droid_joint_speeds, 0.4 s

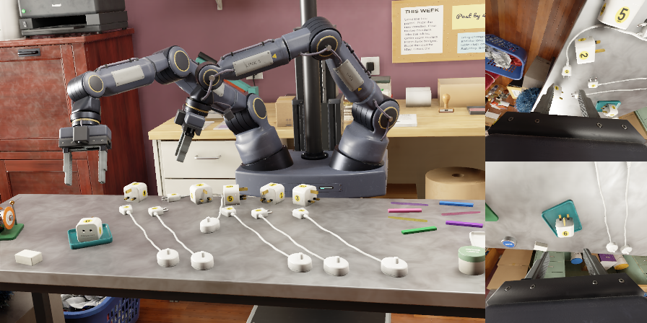R joints 16 48 -5 38 3 63 -38, 706 -425 142, 49 12 -86, -23 97 0, 66. L joints -46 58 15 65 -23 52 -3, 430 -294 125, 17 -39 -91, 92 39 0, 48. Torso joints 410. Camera 1940 283 526, -93 -25 -26, -24 97 -7

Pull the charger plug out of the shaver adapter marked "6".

done
